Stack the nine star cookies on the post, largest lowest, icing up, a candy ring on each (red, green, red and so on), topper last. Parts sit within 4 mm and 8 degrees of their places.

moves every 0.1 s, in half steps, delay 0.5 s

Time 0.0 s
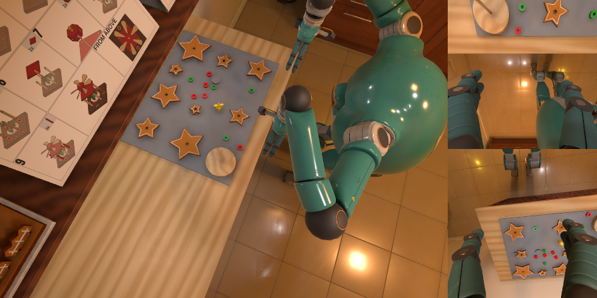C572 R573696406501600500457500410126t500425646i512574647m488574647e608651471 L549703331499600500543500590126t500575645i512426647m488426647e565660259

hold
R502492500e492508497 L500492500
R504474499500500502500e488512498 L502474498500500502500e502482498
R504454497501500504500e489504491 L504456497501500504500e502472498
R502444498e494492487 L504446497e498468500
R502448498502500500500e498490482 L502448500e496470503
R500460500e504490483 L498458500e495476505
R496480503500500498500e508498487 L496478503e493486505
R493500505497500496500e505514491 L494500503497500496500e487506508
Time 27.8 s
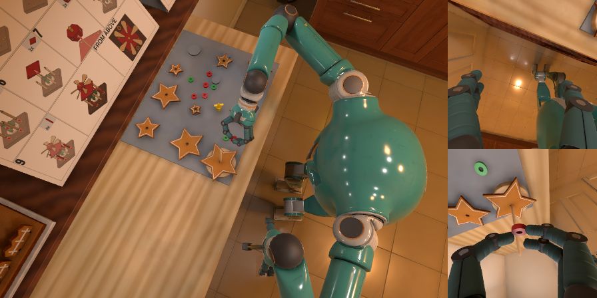C572 R512718328474582449574483435014t500479630i512512631m488509630e555679425 L537707242499600500510500599126t500575645i512426647m488426647e562683181

R494502494
hold
R500500500
hold
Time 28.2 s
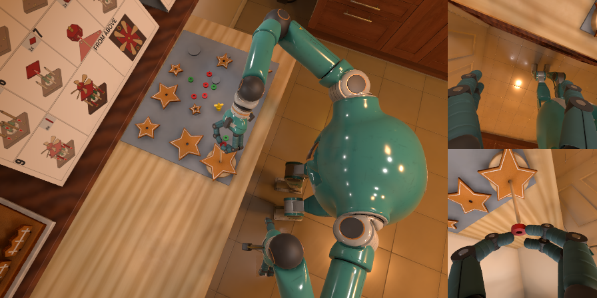C572 R503711320466582454562483423015t500479630i512512631m488509631e547676415 L537707242499600500510500599126t500575645i512426647m488426647e562683180

R503508501
R507518500
R506522499
R502522499
R500526500
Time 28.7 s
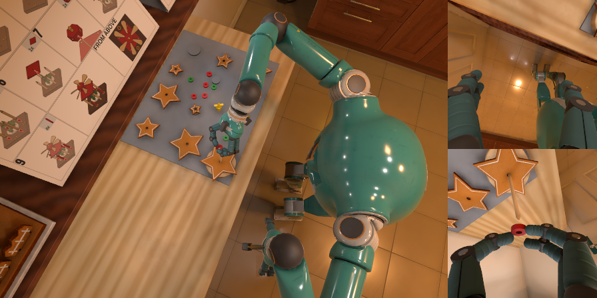C572 R501712319465582454561483423015t500479630i512512631m488509631e547677415 L537707242499600500510500599126t500575645i512426647m488426647e562683180

R500532500
R500544500
R500556500e498522504
R500570500e498528504
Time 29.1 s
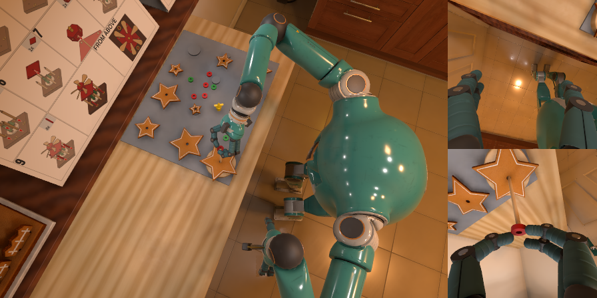C572 R502717318465582454561483423015t500479630i512512631m488509631e547679415 L537707242499600500510500599126t500575645i512426647m488426647e562683180

R498580501
R500582500
R500586500
R500574500
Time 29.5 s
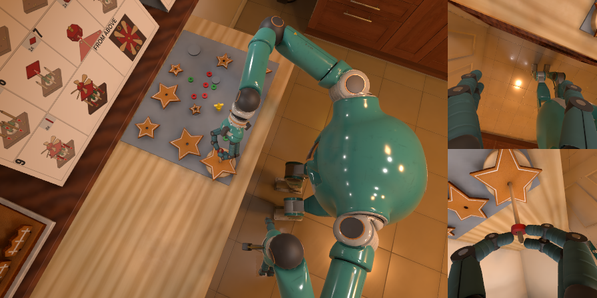C572 R502727318465582454561483423015t500479630i512512631m488509631e546683416 L537707242499600500510500599126t500575645i512426647m488426647e562683180

R500562500
R500544500
R500530500
R500516500
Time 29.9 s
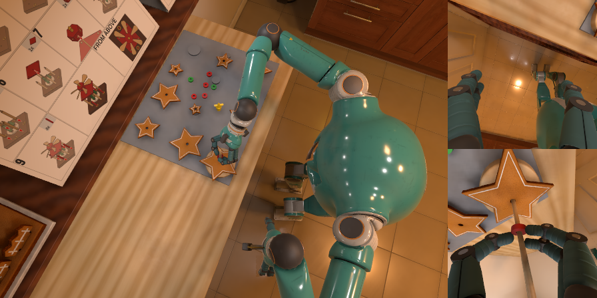C572 R502743318465582454561483423015t500479630i512512631m488509631e545692416 L537707242499600500510500599126t500575645i512426647m488426647e562683180

R500506500
hold
hold
R500502500i500499500
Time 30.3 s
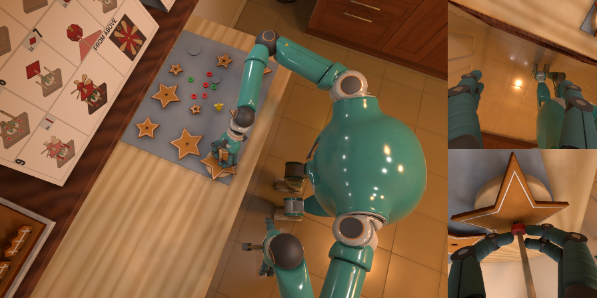C572 R502753318465582454561483423015t500479630i512512631m488509631e545698416 L537707242499600500510500599126t500575645i512426647m488426647e562683181

Rt500501500i500499500
R500498500t500499500i500501500m500501500
R501490502t500497500i500503500m500503500
R510478508t500495500i500504500m500505500
R521470515501498502500t500494500i500509500m500509500
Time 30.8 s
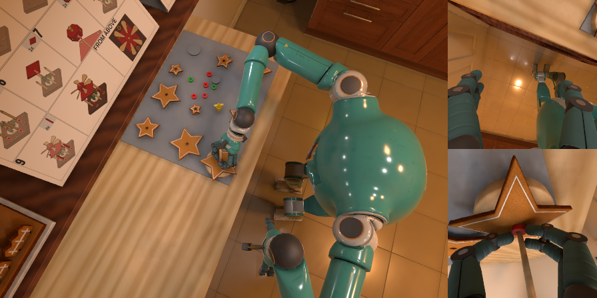C572 R502754318465582454561483423015t500479630i512512631m488509631e545699416 L537707242499600500510500599126t500575645i512426647m488426647e562683181

R534470524502494503500t500489500i500515499m500518500
R539476532502488503500t500487506i500522507m500524508e532470537
R526484545502484503500t500480514i500521514m500523514
R503490559502484503500t500476514i500523513m500524513
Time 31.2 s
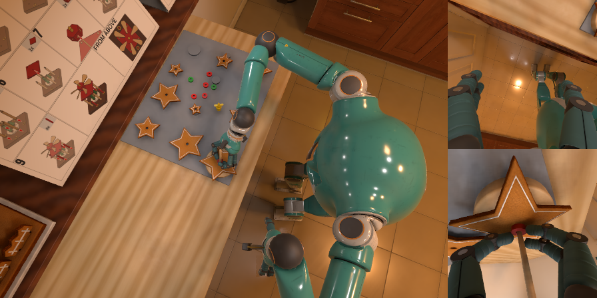C572 R502753319465582454561483423018t500477630i512514631m488511631e546697417 L537707242499600500510500599126t500575645i512426647m488426647e562683181

R471494572502484503500t500476509i500521508m500521508
R441494576503484505500t500486503i500517503m500517503
R420498568503484505500t500495500i500512501m500512501
R404504554503484505500t500498500
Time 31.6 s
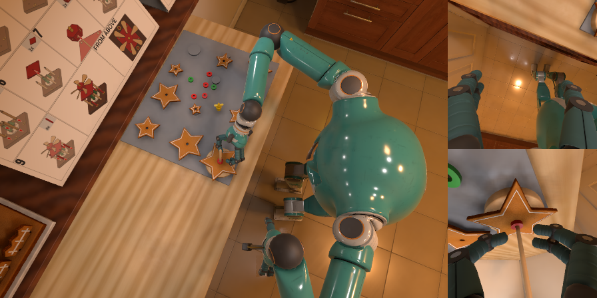C572 R510746326466581453567486428056t500462636i512535638m488534638e552692425 L537707242499600500510500599126t500575645i512426647m488426647e562683180

R398512533503484505500
R400520513503484505500
R412526498503484505500e452528452
R428528490501486506500e457524454
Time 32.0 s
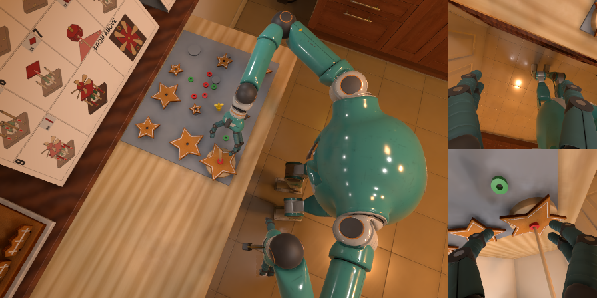C572 R502745340469581451575489435099t500440645i512556646m488555646e560690431 L537707242499600500510500599126t500575645i512426647m488426647e562683180

R447526490501490506500
R465524493502494503500
R482514497
R494506499
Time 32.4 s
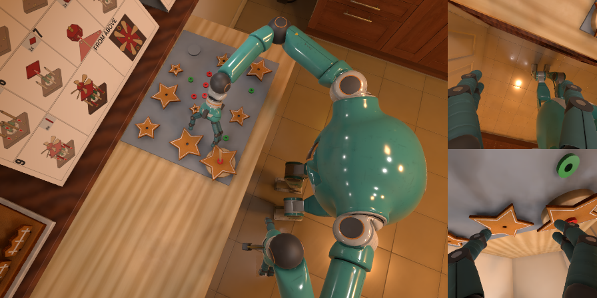C572 R481749345473581448582492444104t500438645i512560646m488560646e551696424 L537707242499600500510500599126t500575645i512426647m488426647e562683180

hold
hold
R501512502t500506500i500495500m500495500
R502522503500502500500t500514500i500487500m500487500
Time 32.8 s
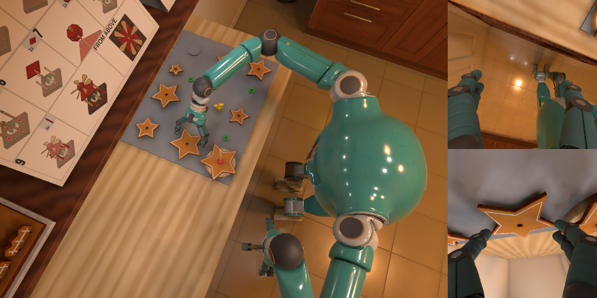C572 R470754343475581447586494450104t500438645i512560646m488560646e546700417 L537707242499600500510500599126t500575645i512426647m488426647e562683180

R502520503i500487500m500487500
R501512502i500487498m500487498
Rt500504500i500487491m500487491
R500502500t500503500
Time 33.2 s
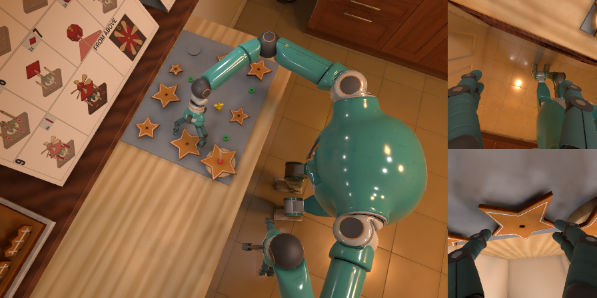C572 R470754343474581447586495450104t500438645i512560646m488560646e546701417 L537707242499600500510500599126t500575645i512426647m488426647e562683180

Rt500492500i500499501
Rt500500501i500496501m500501501
Rt500507500i500493501m500498502
Rt500516500i500487495m500492499
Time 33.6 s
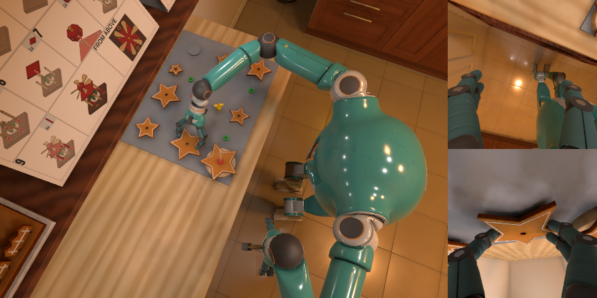C572 R470758344474581447586495449077t500451645i512545645m488545645e547702418 L537707242499600500510500599126t500575645i512426647m488426647e562683180

Rt500517499i500487495m500490497
Rt500514499i500486495
R500498500t500513499i500484495m500497497
R499490498
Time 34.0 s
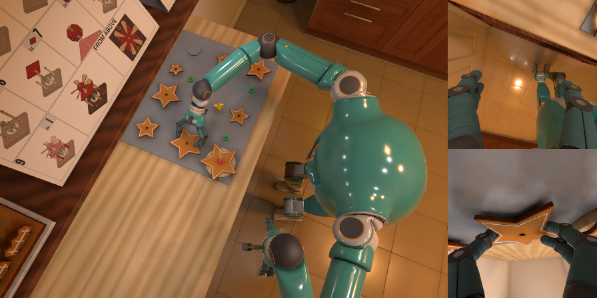C572 R470758344474581447586495449076t500447646i512542642m488538639e547702418 L537707242499600500510500599126t500575645i512426647m488426647e562683180

R499476498m500500499
R503460498500506500500
R507444496500514500500
R510424494500524500500e507446512
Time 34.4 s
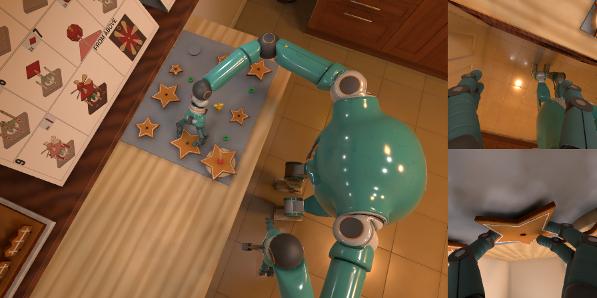C572 R470758344474581447586495449067t500452646i512543640m488528636e547702418 L537707242499600500510500599126t500575645i512426647m488426647e562683180

R516412488500532500500e513432513
R524404483500536500500
R533398477500538500500
R540404473499538498500
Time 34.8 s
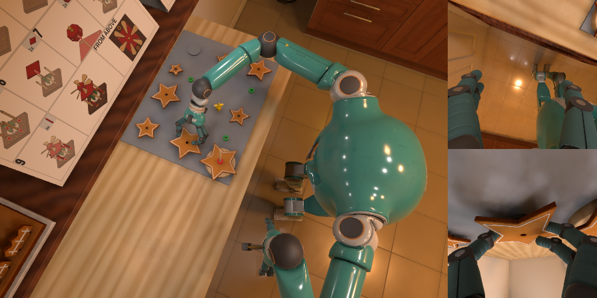C572 R471752344472581448584495446066t500452645i512543639m488528635e547698419 L537707242499600500510500599126t500575645i512426647m488426647e562683180

R546406467497538499500
R552412463498538501500
R561418458500538500500
R572438453499538498500e492440460
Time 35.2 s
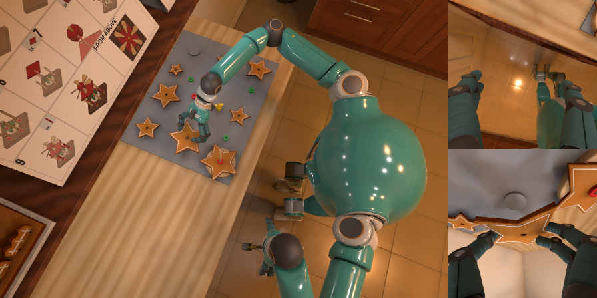C572 R475733341460581457569495428066t500452645i512543639m488528635e550684420 L537707242499600500510500599126t500575645i512426647m488426647e562683180

R577456450499538498500e489442452
R574474457499538498500e485452446
R566488462499536498500e485460448
R550496471499524498500
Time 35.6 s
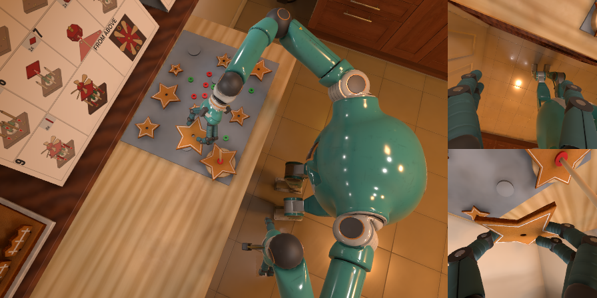C572 R485713334449580469547495412066t500452645i512543639m488528635e550671416 L537707242499600500510500599126t500575645i512426647m488426647e562683180

R538498479500514500500
R521500489
hold
Ri500484498
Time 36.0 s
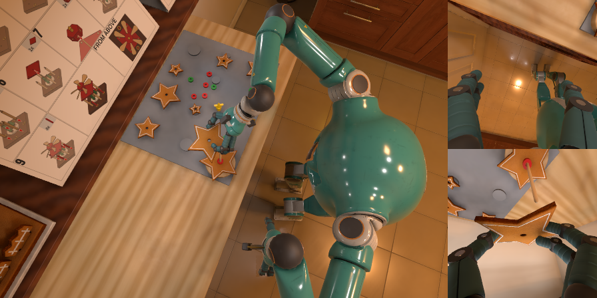C572 R500704325443581484520495402066t500452645i512543639m488528635e547661406 L537707242499600500510500599126t500575645i512426647m488426647e562683181

hold
R498500501
R498508501500502500500
R496520500
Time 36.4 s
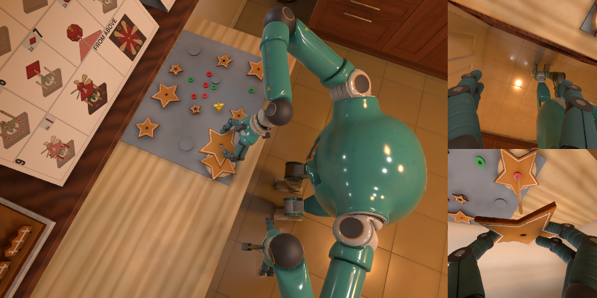C572 R507704321442581490511495401066t500452645i512543639m488528635e546658402 L537707242499600500510500599126t500575645i512426647m488426647e562683181

R494532499500504500500
R496538500
R497534499500502500500
R498528501500502500500
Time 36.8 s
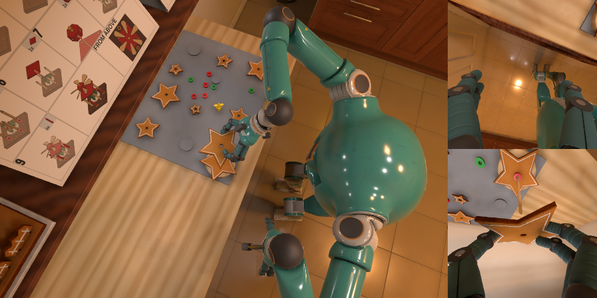C572 R507704321442581490511495401066t500453645i512543639m488528635e546659402 L537707242499600500510500599126t500575645i512426647m488426647e562683180

R500524500
R500522500
R500528500
R498540501
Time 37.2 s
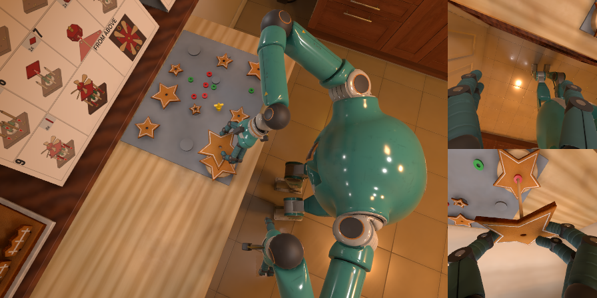C572 R506711321442581491509495400066t500453645i512543639m488528635e544662401 L537707242499600500510500599126t500575645i512426647m488426647e562683180

R498560501e489526497
R497574499
R500588500
R500594500
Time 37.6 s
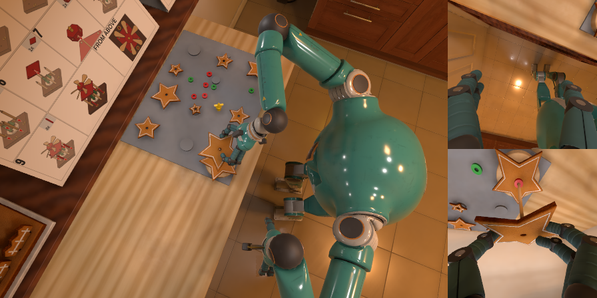C572 R506716321442581492508495400066t500453645i512543639m488528635e542665401 L537707242499600500510500599126t500575645i512426647m488426647e562683180

R498588501
R500576500
R500556500e492530495
R500536500
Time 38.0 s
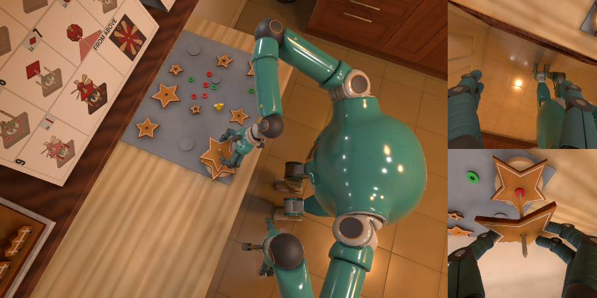C572 R506733321442581492508495400066t500453645i512543639m488528635e539673400 L537707242499600500510500599126t500575645i512426647m488426647e561683181

R500516500
R500506500
hold
hold
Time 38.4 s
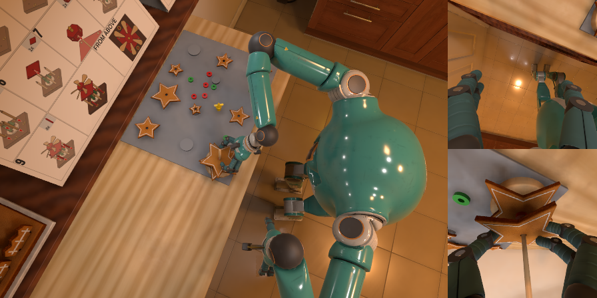C572 R506748321442581492508495400066t500453645i512543639m488528635e536683398 L537707242499600500510500599126t500575645i512426647m488426647e562683181

hold
hold
hold
hold
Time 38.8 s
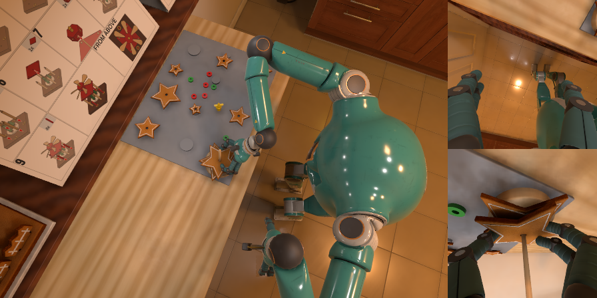C572 R506751321442581492508495400066t500453645i512543639m488528635e536684398 L537707242499600500510500599126t500575645i512426647m488426647e562683180

hold
R500502500t500506500i500491499
Rt500501500i500499500
R500500500t500498500i500502502m500501502
R500494500t500497500i500503504m500503505
R500484500t500496500i500503506m500504507
R501476502t500492500i500509505m500512510
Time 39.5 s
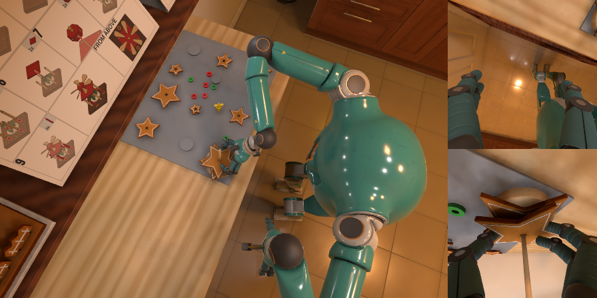C572 R506751321442581492508495400066t500453645i512543639m488528635e536684398 L537707242499600500510500599126t500575645i512426647m488426647e562683180

R508468502m500514506
R515466502t500497500i500505502m500517504
R512476500t500501500i500501501m500512501
Rt500503500i500499501
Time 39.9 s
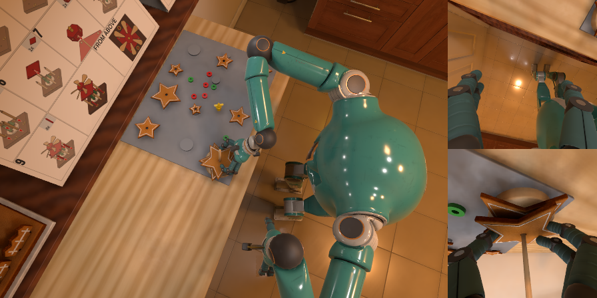C572 R506750321442581492508495400071t500450646i512547642m488531639e536683398 L537707242499600500510500599126t500575645i512426647m488426647e562683180

R500500500m500504500
hold
R503500501t500506500i500496500m500496500
R515492505t500512495i500489497m500489495
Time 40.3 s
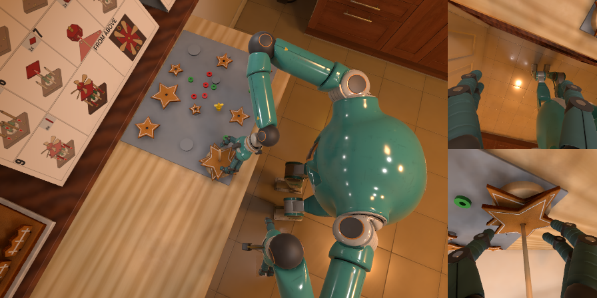C572 R508744321441581491508495400090t500443646i512555646m488547647e537680399 L537707242499600500510500599126t500575645i512426647m488426647e562683180

R526484512499500498500i500489497m500489495
R528474527497498499500t500508495i500487491m500487488
R524466546497496499500t500506494i500486486m500487487
R509466572497496499500t500510490i500488488e556472583
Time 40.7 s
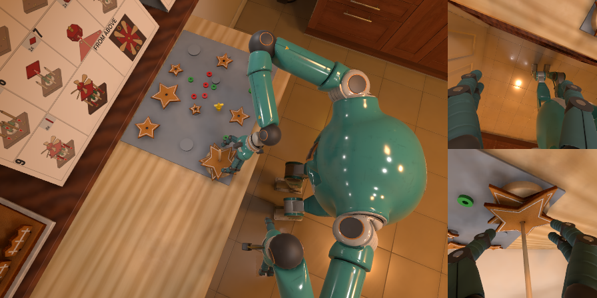C572 R508743322442581492508495400088t500447646i512553647m488552647e537679399 L537707242499600500510500599126t500575645i512426647m488426647e562683180

R490472591498498497500t500510490i500497494m500497495
R473484601498498497500m500502500
R461496604497496499500t500500503i500500499m500500499
R455504603497496499500t500493505i500498498
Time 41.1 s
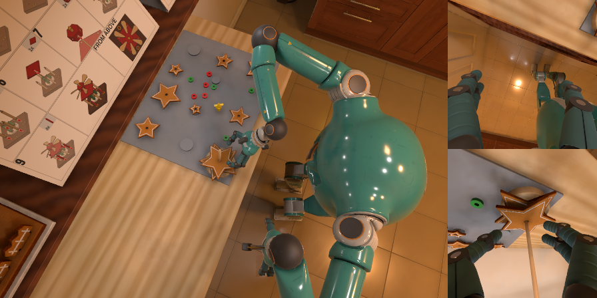C572 R513738327442581490509494401059t500459640i512536638m488534636e542676407 L537707242499600500510500599126t500575645i512426647m488426647e562683180

R452512600497496499500t500499499m500498499
R448518598t500501497i500499499
R446522599499498498500t500507495i500496499m500496499
R445524597498496497500t500501499i500499500m500499500
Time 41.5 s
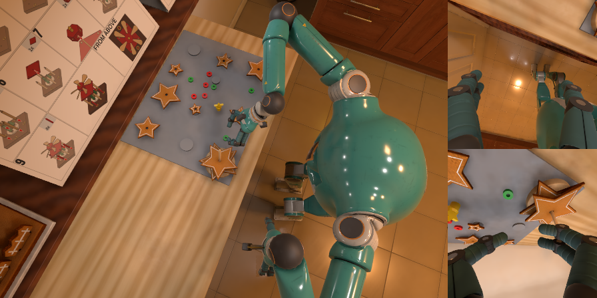C572 R509734348443581486511492401045t500469631i512532632m488531632e559674427 L537707242499600500510500599126t500575645i512426647m488426647e562683180

R443524594497496499500t500503498i500497499m500497499e531504516
R442526592497496499500t500500499i500501501m500501501e517504508
R442528592497496499500
R442530590t500499500m500502501
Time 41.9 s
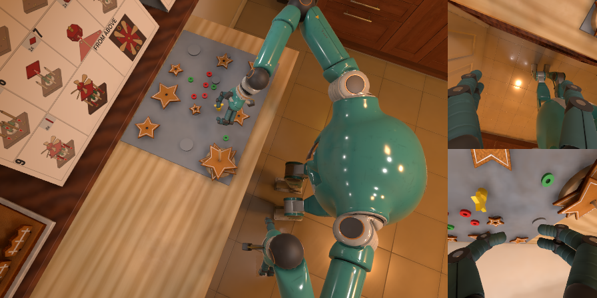C572 R498738369445582484514490401044t500468631i512530630m488529630e574677438 L537707242499600500510500599126t500575645i512426647m488426647e562683180

R442532590497496499500i500501500
R441536588
R444538584499496498500
R453538572499496498500
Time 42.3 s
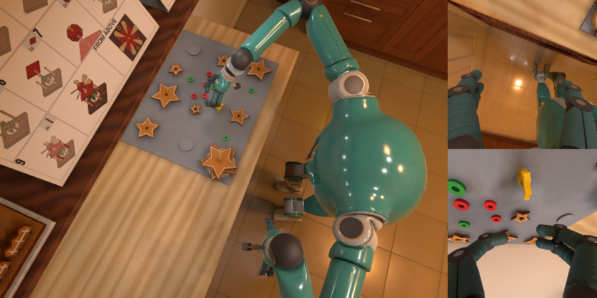C572 R486744389446582480516487402041t500470629i512529630m488528631e578678441 L537707242499600500510500599126t500575645i512426647m488426647e561683181

R461536559
R472534543498498501500
R484528527
R492516514
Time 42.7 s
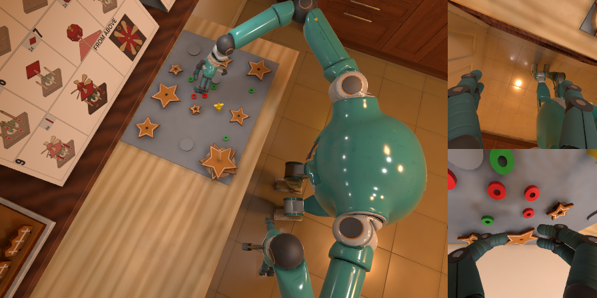C572 R473751408448582477519484403043t500469629i512529631m488529631e574684440 L537707242499600500510500599126t500575645i512426647m488426647e561683181

hold
hold
hold
R502510499t500509500i500492500m500491500
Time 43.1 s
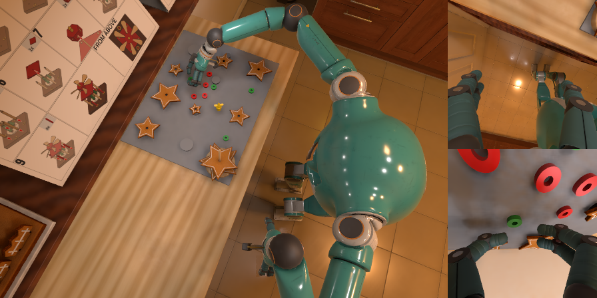C572 R467758417449582474520483404043t500469629i512530631m488529631e569691438 L537707242499600500510500599126t500575645i512426647m488426647e561683181

R502518499t500513500i500488500m500488500
R502518499i500488500m500488500
R500510500t500508500i500493500m500495500e496498498
Rt500505500i500495500m500495500
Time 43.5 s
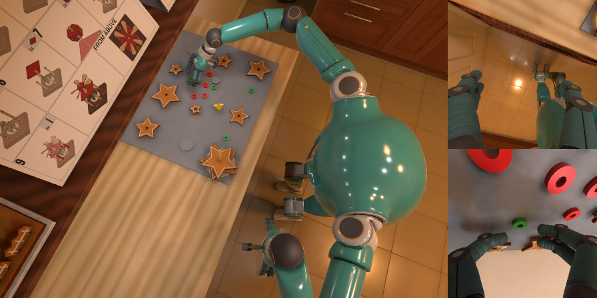C572 R467759418448582475520483404043t500469629i512530631m488529631e569691438 L537707242499600500510500599126t500575645i512426647m488426647e561683181

Rt500493499i500499499m500499499
Rt500495498i500497498m500498498
hold
Rt500502499i500495499m500496499
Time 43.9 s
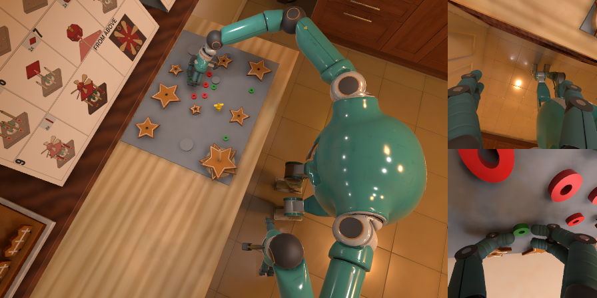C572 R467762418448582475520483404019t500482630i512519631m488518631e569692438 L537707242499600500510500599126t500575645i512426647m488426647e562683181

Rt500503500m500496500
Rt500504500i500496500m500496500
Rt500501500i500498500m500499500
Rt500501500m500499500
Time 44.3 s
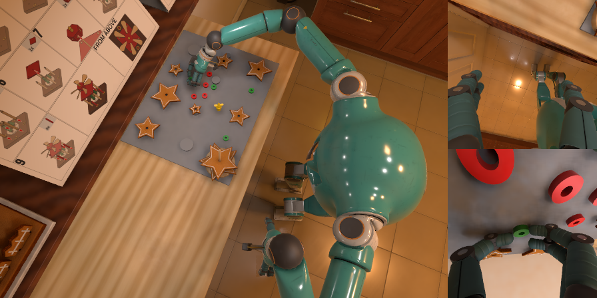C572 R467762418448582475520483404022t500477628i512517629m488516629e569692438 L537707242499600500510500599126t500575645i512426647m488426647e562683180

R499498498t500502500i500497500m500499501
R501490494
R503482486
R510472470t500503499i500496499m500498500
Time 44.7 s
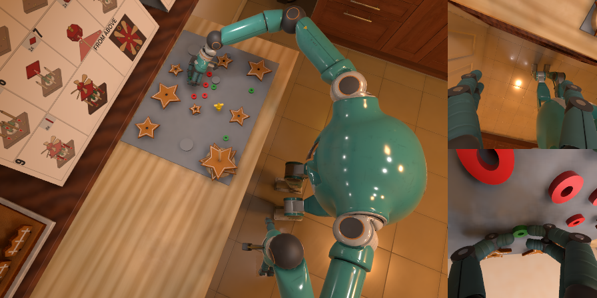C572 R467762418448582475520483404017t500480629i512515630m488512629e569692438 L537707242499600500510500599126t500575645i512426647m488426647e562683180

R517466452
R525458433500498500500
R529454418
R533452409
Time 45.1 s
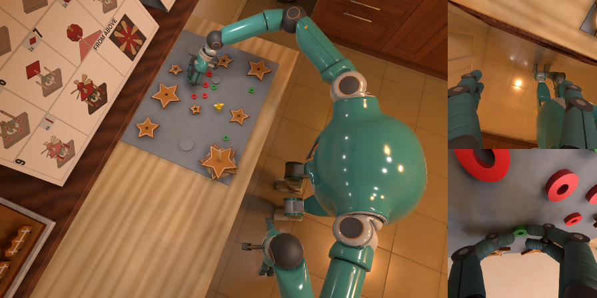C572 R467760417448582475520483404015t500480629i512514631m488511630e569690438 L537707242499600500510500599126t500575645i512426647m488426647e562683180

R534452406e503466493
R533448405500498500500e496466490
R534448406t500502499
R535450405i500497499
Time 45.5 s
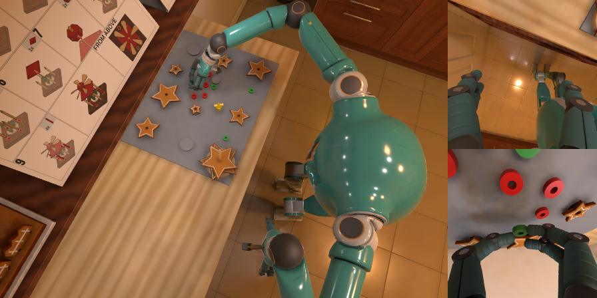C572 R472752403448582474521483404014t500480629i512514631m488510630e572684439 L537707242499600500510500599126t500575645i512426647m488426647e562683180

R534444406t500501500m500501501
R534444406499498498500
R533442405m500501500
R532444407e469468470
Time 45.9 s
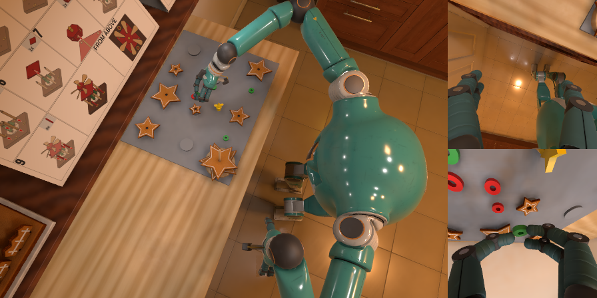C572 R480741383449582475522484404014t500480629i512514631m488510630e572678437 L537707242499600500510500599126t500575645i512426647m488426647e561683181

R532444407500498500500i500498499e469462465
R532442407
R534444406499498498500
R531448406
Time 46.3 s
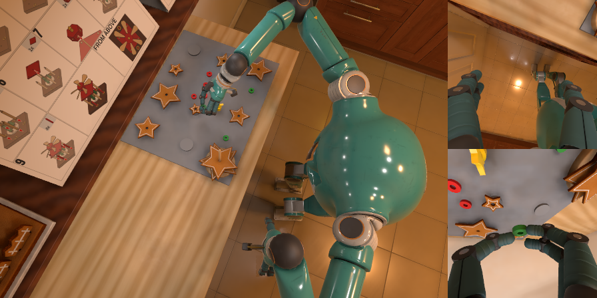C572 R487729363449582474522484404015t500480630i512513631m488510631e567673433 L537707242499600500510500599126t500575645i512426647m488426647e561683181

R528456408
R523472415500498500500
R520490426e470476448
R513506445e475486456
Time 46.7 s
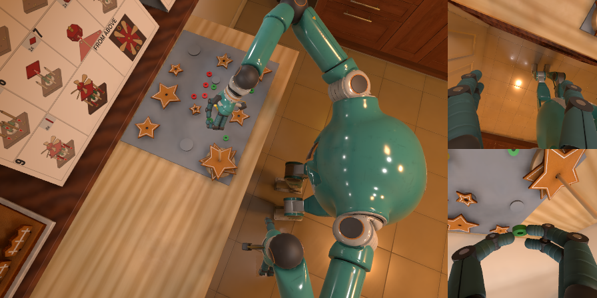C572 R494716343449582474523484404015t500480630i512513631m488511630e559666424 L537707242499600500510500599126t500575645i512426647m488426647e561683181

R507510463
R503508482
R500502496498500501500
hold
